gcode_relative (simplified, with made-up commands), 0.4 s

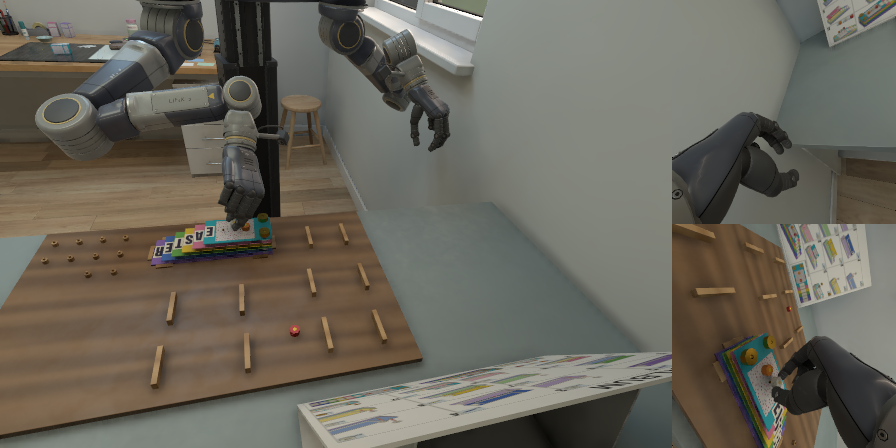R 443 -201 881, 5 -47 -88, 99 12 0, 3, tips 16 34 124, 16 61 126, 7 44 68, -10 42 61, -21 40 55. L 391 308 944, 10 3 -99, -94 -34 -11, 30, tips 15 -24 125, 24 -69 125, 6 -69 126, -10 -40 66, -21 -39 60. Base. Camera 1000 -305 1311, -67 41 -62, 47 88 8

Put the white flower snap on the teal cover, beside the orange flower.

T1 G91 G1 X1.0 Y0.1 Z-5.4 A0.0 B0.0 C0.0 S0.0
T2 G91 G1 X0.0 Y0.0 Z0.0 A0.0 B0.0 C0.0 S30.1
